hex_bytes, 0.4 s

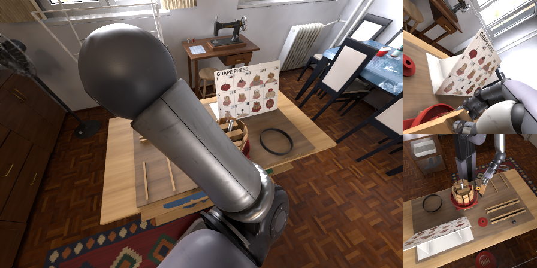R -41 466 406, 28 95 13, 55 -27 79, 4, tips 13 32 104, 20 49 105, 5 48 105, -8 30 54. Base. Head -46 53. Camera 685, 0 80 60, 100 0 0

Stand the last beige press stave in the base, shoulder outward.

54889C8DC7FC73DA8CFFF800800800800800800800800800800800800800800800800800
